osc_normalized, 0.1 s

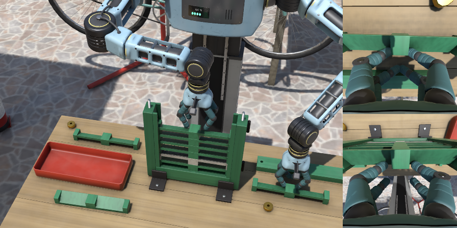R 412 8 1002, 0 0 -100, -1 -100 0, 42, tips 19 -30 131, 19 29 131, -19 29 131, -19 -29 131. L 414 320 790, 4 1 -100, -1 -100 -1, 25, tips 18 20 130, 19 -21 130, -19 -5 126, -19 5 125. Base. Camera 1393 150 1987, -70 -16 -69, -21 98 -2

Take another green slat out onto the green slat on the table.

[0.000, 0.000, 0.000, 0.000, 0.000, 0.000, 0.24, 0.000, 0.000, 0.000, 0.000, 0.000, 0.000, 0.000, 0.000, 0.000, 0.000, 0.000, 0.000, 0.000, 0.000, 0.000, 0.000, 0.000, 0.000, 0.81, 0.000, 0.000, 0.000, -0.006, 0.004, -0.005, 0.000, 0.000, 0.000, 0.000, 0.000, 0.000, 0.000, 0.000, 0.000]
